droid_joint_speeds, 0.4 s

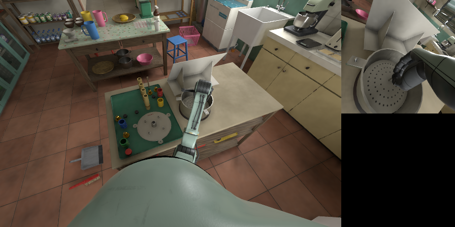R joints 28 28 98 1 -87 -1, 664 -286 886, 2 -1 -100, 89 -45 3, 15, tips 20 40 148, 31 73 150, 8 74 149, -14 52 67. Torso joints 573. Base. Head -9 54. Camera 103 -12 1544, 58 -10 -81, -16 -99 0

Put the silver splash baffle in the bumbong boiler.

[0.00, 0.00, -0.01, 0.00, 0.01, 0.00, 0.78, -0.008, -0.089, 0.028, 0.008, 0.057, 0.015, 0.000, 0.049, 0.015, 0.000, 0.001, 0.002, 0.000, 0.000, 0.000, 0.000, 0.00, 0.00]
